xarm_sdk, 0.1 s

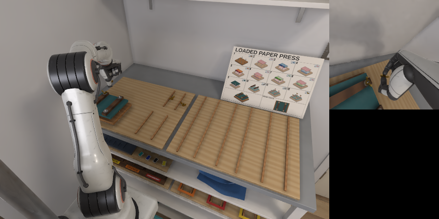R 611 407 117, 3 1 -100, 82 58 3, 2, tips 24 49 154, 26 80 157, 9 64 89, -15 61 79, -31 60 72. Base. Camera -103 -316 742, 66 36 -66, 44 -90 -5
arm.set_servo_cartesian([611.4, 407.2, 117.3, 178.1, 0.6, 125.1])
arm.set_gripper_position(10)
arm.move_thumb(23.9, 49.3, 154.2)
arm.move_index(26.2, 80.1, 156.7)
arm.move_middle(9.1, 64.2, 89.3)
arm.move_ring(-14.6, 61.1, 79.2)
arm.move_little(-31.2, 59.7, 71.9)
base.move(0.0, 0.0, 0.0)

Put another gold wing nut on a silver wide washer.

arm.set_servo_cartesian([559.8, 411.7, 116.0, 178.4, 0.3, 126.7])
arm.set_gripper_position(0)
arm.move_thumb(24.4, 54.9, 151.7)
arm.move_index(26.7, 75.1, 154.1)
arm.move_middle(9.1, 63.6, 89.6)
arm.move_ring(-14.6, 60.9, 79.3)
arm.move_little(-30.3, 59.2, 72.4)
